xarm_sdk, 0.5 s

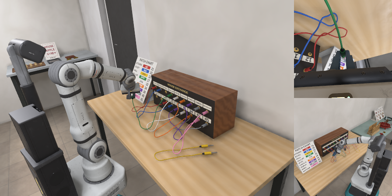R 468 123 147, 40 42 -82, -71 70 1, 12. Base. Camera -279 -789 682, 63 65 -43, 68 -72 -11
arm.set_servo_cartesian([468.1, 123.3, 146.8, 179.2, 35.4, -135.2])
arm.set_gripper_position(96)
base.move(0.0, 0.0, 0.0)

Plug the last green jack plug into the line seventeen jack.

arm.set_servo_cartesian([503.2, 84.3, 179.1, 179.3, 34.7, -156.5])
arm.set_gripper_position(0)
base.move(0.1, 0.0, 0.0)
